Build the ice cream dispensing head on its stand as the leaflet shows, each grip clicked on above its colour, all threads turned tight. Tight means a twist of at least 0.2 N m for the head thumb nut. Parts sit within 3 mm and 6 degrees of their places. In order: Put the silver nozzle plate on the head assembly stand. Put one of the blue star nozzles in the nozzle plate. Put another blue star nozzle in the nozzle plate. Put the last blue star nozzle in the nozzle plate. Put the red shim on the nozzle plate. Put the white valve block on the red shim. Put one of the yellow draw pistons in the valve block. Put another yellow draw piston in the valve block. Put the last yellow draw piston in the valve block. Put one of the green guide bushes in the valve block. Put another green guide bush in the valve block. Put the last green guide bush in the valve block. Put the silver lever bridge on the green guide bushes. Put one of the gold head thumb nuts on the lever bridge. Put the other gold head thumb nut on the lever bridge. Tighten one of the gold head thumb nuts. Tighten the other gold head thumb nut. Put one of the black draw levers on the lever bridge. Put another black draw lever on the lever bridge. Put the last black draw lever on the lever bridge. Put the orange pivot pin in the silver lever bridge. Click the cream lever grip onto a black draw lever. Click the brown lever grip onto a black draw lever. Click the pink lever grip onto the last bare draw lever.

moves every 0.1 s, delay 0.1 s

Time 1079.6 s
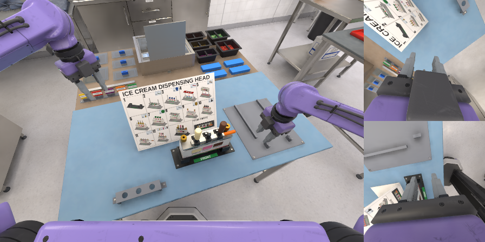C555 R577632327500600500528500404037e627565261 L425593350509599493435500424046e379549281 E500555

L502490505
hold
L500498501
hold
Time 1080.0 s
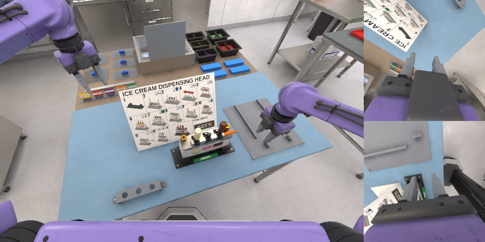C555 R577632327500600500528500404037e627565261 L426589352508599491428500431046e382547283 E500555

hold
hold
B504500495
B516500483
L501501501 B533499464
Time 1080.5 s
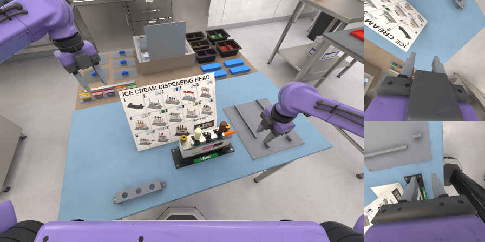C555 R577632327500600500528500404037e627565261 L426589352508599491428500430046e382547284 E500555

R501502504 B547498445
R503504506 L504504509499501500500 B554496436
B553496438
B545497448
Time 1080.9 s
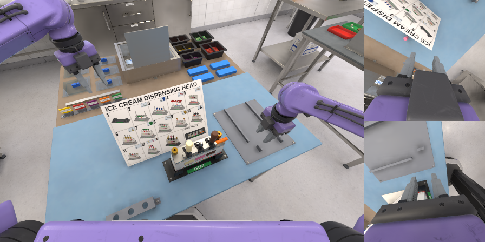C555 R578632327501600500528500404037e628565261 L426589352509599492428500430046e382547283 E500555

R500498495501500500500 B530498466
R498496494 B513499484
R497496495 L495497492
L496498494
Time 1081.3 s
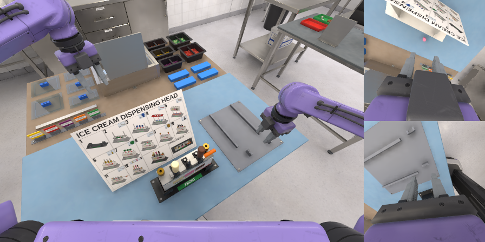C555 R577632326500600499528500404037e627565259 L426589352508599491428500431046e381547282 E500555

R499499499
hold
hold
hold
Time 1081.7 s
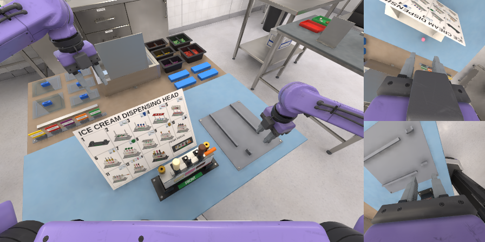C555 R577632327500600500528500404037e628566261 L426589352509599492428500431046e382547284 E500555

hold
hold
Le501495498
Le503489497
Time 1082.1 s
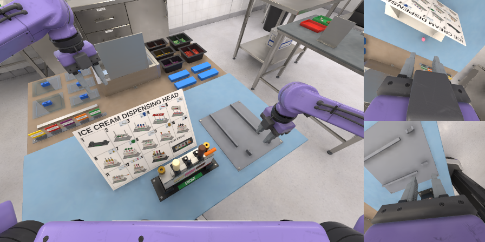C555 R577632327500600500528500404037e628566261 L426589352509599492428500431046e382547284 E500555

Le506481495
Le508477494
Le509476493
Le510477494
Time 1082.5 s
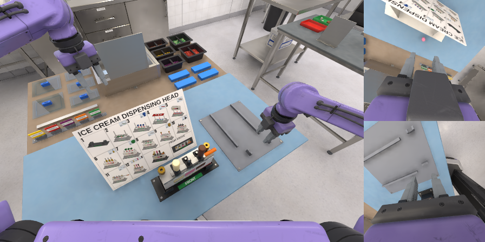C555 R577632327500600500528500404037e627566260 L426589352509599491428500431046e383542282 E500555

hold
hold
hold
hold
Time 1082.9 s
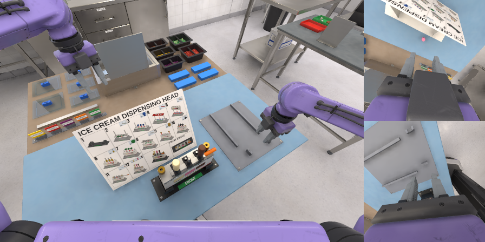C555 R577632327500600500528500404037e627565261 L426589352509599491428500431046e385536280 E500555

L500512500
L500526500
L501545500500499500500
L500557500
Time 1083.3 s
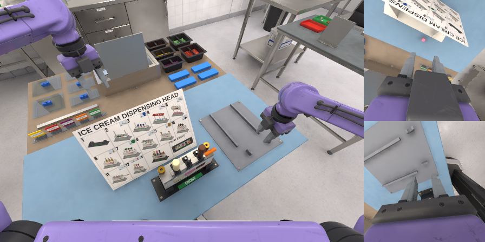C555 R577632327500600500528500404037e627566261 L426594352509599491428500431046e385537281 E500555

L501564500
L500567500
L501568499
L500568499
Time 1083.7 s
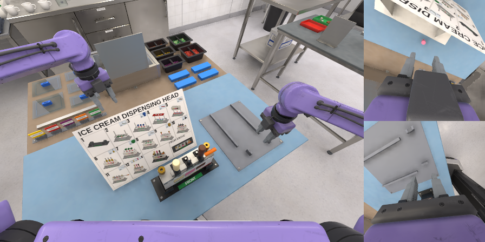C555 R577632327500600500528500404037e628566261 L426615352509599491428500430046e383544283 E500555

L500568500e499526513
L500568500e501527514
L500567500e503528515
L500564500e506525515
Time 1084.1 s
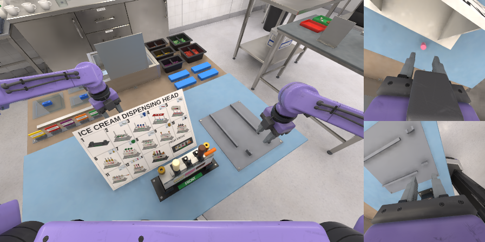C555 R577632327500600500528500404037e627566261 L426638352509599491428500430046e383552288 E500555

L500553500e506522513
L500540500e505516509
L500523500e503512506
hold
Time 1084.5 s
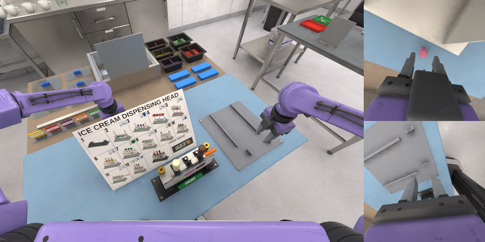C555 R577632327500600500528500404037e627565261 L426655352509599491428500430046e385560292 E500555

L500503500
hold
hold
L501508501
L502516501
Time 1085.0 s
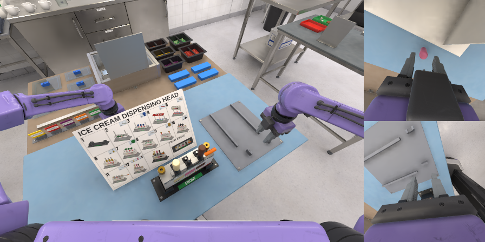C555 R577632327500600500528500404037e627566261 L426657352509599491428500430046e385561293 E500555

L502524501500500501500
L501526500
L500522500
L500516499
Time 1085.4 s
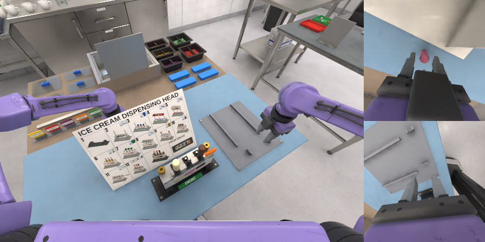C555 R577632327500600500528500404037e628566261 L427663352508599491428500430046e387564295 E500555

L500509500
hold
hold
hold
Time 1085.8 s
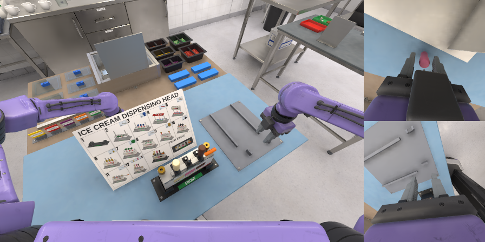C555 R577632327500600500528500404037e628566261 L427667352508599491428500430046e388566296 E500555

L500499500500500500460
L500499500500500500460
L500500500500500500472
L500500500
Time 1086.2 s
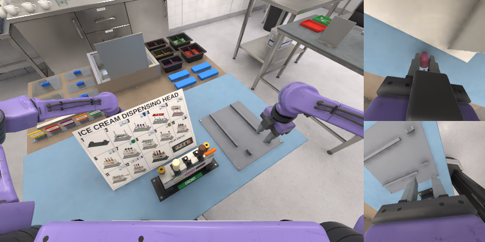C555 R577632327500600500528500404037e627566261 L427667352508599492428500430024e388566296 E500555

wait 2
L500487500
L500472500
L499452500e490478487
L500440499e489474484
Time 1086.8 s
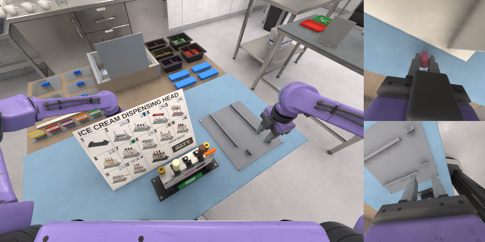C555 R577632327500600500528500404037e628565260 L427664352508599492428500430024e388564295 E500555

L500431500e489473482
L500429500e491473482
L500428500
L500428500
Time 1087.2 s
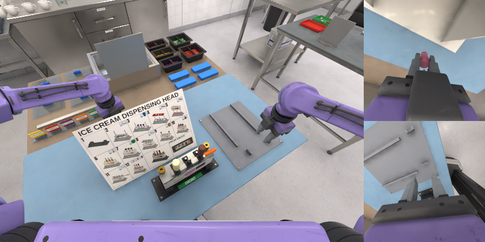C555 R577632327500600500528500404037e628566261 L426643352508599492428500430024e384555290 E500555

L500427500
L500427500
L500427500e503476489
L502428499499499500500
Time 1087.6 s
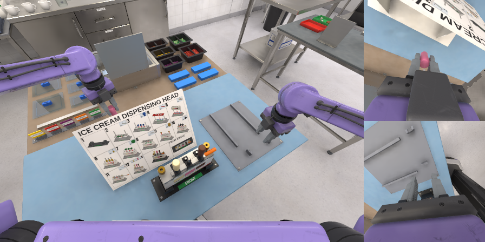C555 R577632327500600500528500404037e627566261 L426619352508599492428500430024e383546285 E500555

L509434494499495500500
L518444488500491500500
L532466480500485500500
L542487473500480500500
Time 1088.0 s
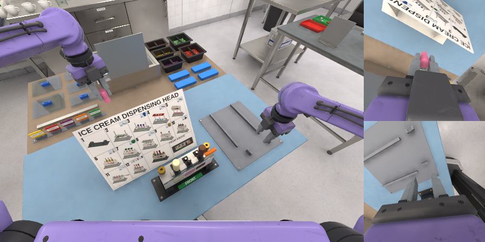C555 R577632327500600500528500404037e628566261 L429597351508599492432500427024e385538281 E500555

L549502469499477499500
L550508468499476499500e508486495
L551509468499475499500e510485496
L551510467500475500500e514484498
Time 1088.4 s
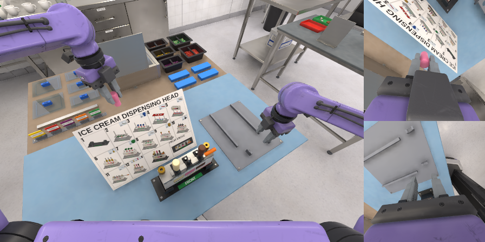C555 R577632327500600500528500404037e627566261 L443595341510599495451500413024e387531278 E500555

L552509467500475500500
L552509467500476499500
L551509467500475499500
L551509467500475499500
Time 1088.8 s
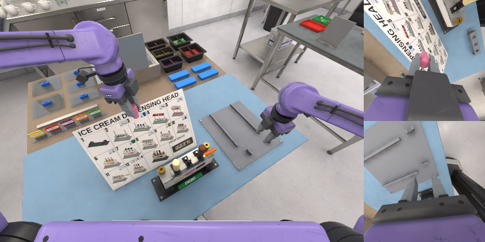C555 R577632327500600500528500404037e627566261 L460598330511599498478500402024e393525277 E500555

L551509467500475499500
L552509467500475499500
L552509467500476499500
L552509467500476499500e548478496
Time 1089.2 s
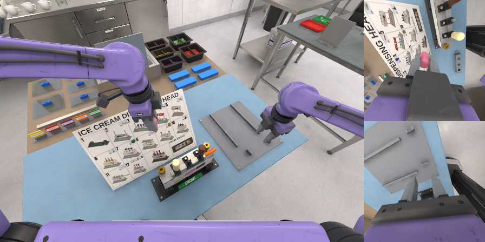C555 R577632327500600500528500404037e628565261 L477601319511599501507500400024e405516276 E500555

L551509467500476499500
L550510468500476499500
L544517472500479499500
L536524478500483499500
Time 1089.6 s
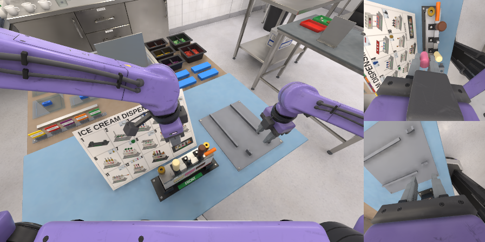C555 R577632327500600500528500404037e627565261 L494604308510599504534501406024e422508274 E500555

L523529486500489499500
L512528493
L504520498
L501511499
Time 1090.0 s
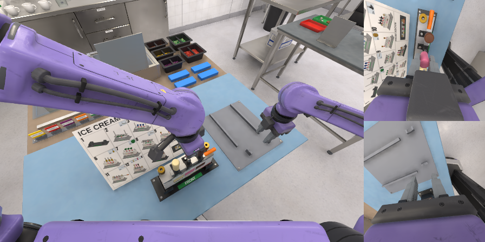C555 R577632327500600500528500404037e627566261 L503612302510599506549501413024e436507273 E500555

hold
hold
hold
hold
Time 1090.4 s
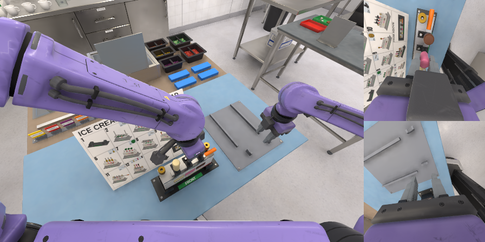C555 R577632327500600500528500404037e628566261 L503615302510599506549500413024e438507274 E500555

L500503499499500500500
L500506497
L500508497
L500509498
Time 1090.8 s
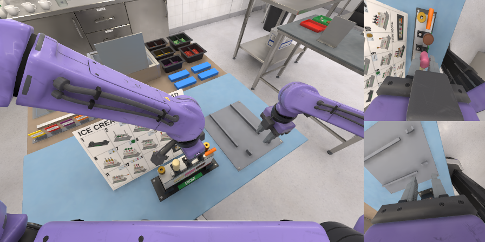C555 R577632327500600500528500404037e628566261 L503616301510599505549499413024e438507274 E500555

L500511499
L499513500
L500513500
L500511500
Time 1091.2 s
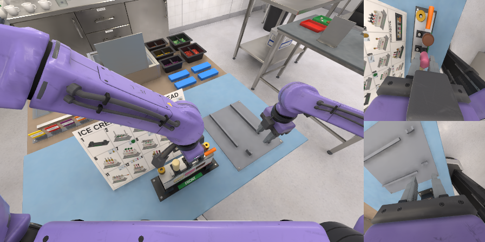C555 R577632327500600500528500404037e627566261 L503620301510599505549499413024e440508275 E500555

L500509500
L499509500
L499512500
L500514500
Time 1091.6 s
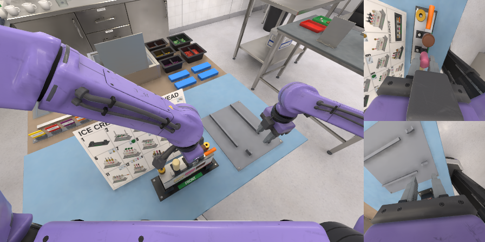C555 R577632327500600500528500404037e628566261 L503622302511599506549500413024e442509276 E500555

hold
L499514500
hold
hold
L499510500
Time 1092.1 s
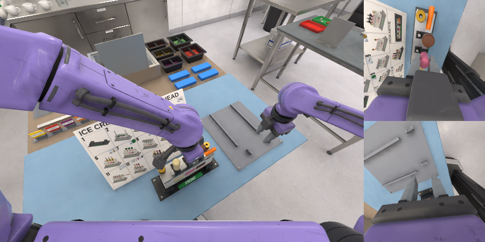C555 R578632327500600500528500404037e628566262 L504622302511599506549500413024e442509277 E500555

L499505500
L499500500
L499496499
hold
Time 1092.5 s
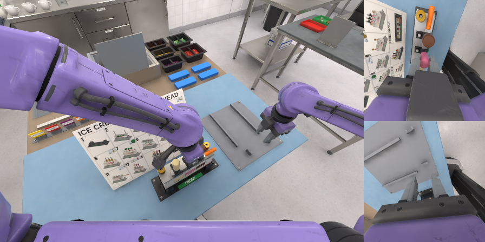C555 R577632327500600500528500404037e627565261 L503621301511599506549499413024e442508276 E500555

hold
hold
L500497500
hold
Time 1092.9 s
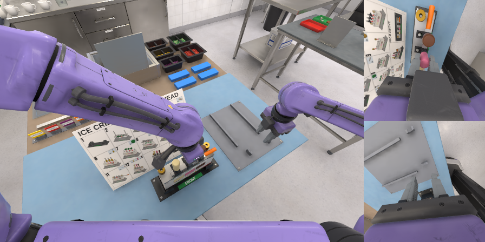C555 R577632327500600500528500404037e627565261 L503621301511599506549500413024e442508275 E500555

hold
hold
L500499499
L500501499500500500513
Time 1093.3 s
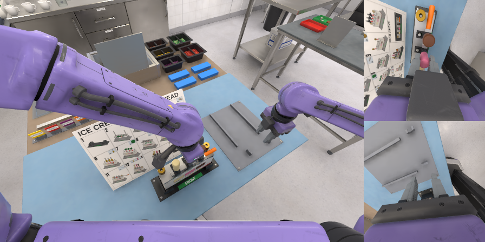C555 R577632327500600500528500404037e627565260 L503621301510599505549499413024e441508275 E500555

hold
hold
hold
hold
hold
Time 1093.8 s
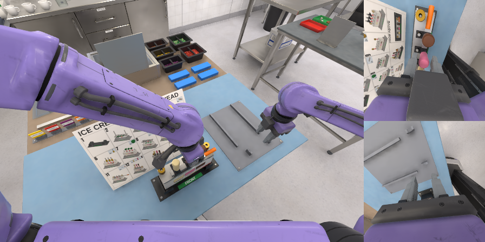C555 R577632327500600500528500404037e627566261 L503621301510599505549499413037e442508276 E500555

L499487500
L498473500e481495493
L493455502e468492486
L483448504500500501500e455495488
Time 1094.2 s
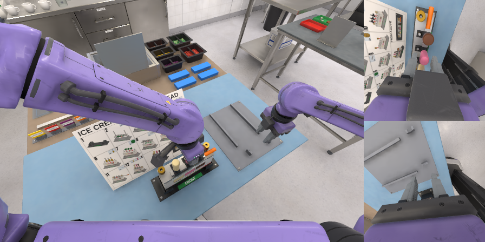C555 R577632327500600500528500404037e627566261 L503616301510599505549499413037e439508274 E500555

L465455509e439504496
L448469513499500502500e430512500
L436485517499500502500e427521502
L430494518499500502500e429525497
